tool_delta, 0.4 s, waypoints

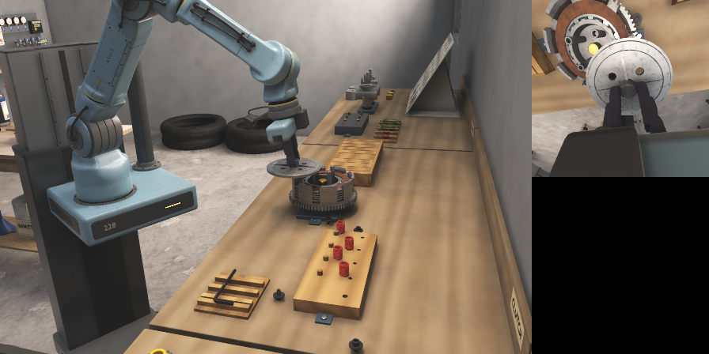R 44 328 994, 17 98 -5, -31 0 -95, 21. Base. Camera 460, -2 35 94, 100 5 0

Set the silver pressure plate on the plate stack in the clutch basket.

R545458513500500500490 B500500500
